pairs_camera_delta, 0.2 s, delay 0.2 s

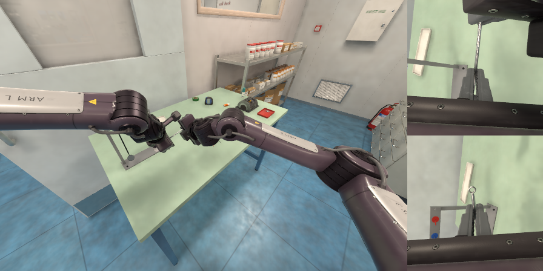R -84 -31 582, -46 -10 88, 51 78 36, 4. L -154 17 563, 0 17 99, 58 80 -14, 4. Base. Camera 1368, 0 -78 -63

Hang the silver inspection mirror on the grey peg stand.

R: position x=+0 y=+0 z=+0 rotation rx=+0.1 ry=+0.0 rz=+0.1 grip=-3 | L: position x=-1 y=+0 z=+0 grip=+12 | base forward=+0 left=+0 turn_left=+0.0
